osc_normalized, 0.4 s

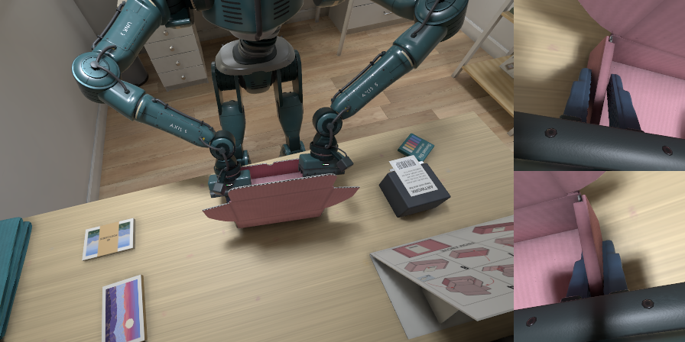R 545 -139 26, 53 -1 -85, -1 -100 0, 9. L 545 93 55, 54 -13 -83, 0 -99 15, 19. Base. Camera 814 -71 697, -51 1 -86, 14 99 -7

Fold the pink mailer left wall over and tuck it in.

[0.000, 0.000, 0.000, 0.000, 0.000, 0.000, 1.00, -0.004, 0.002, 0.002, 0.034, -0.003, -0.002, 0.79, 0.000, 0.000, 0.000]
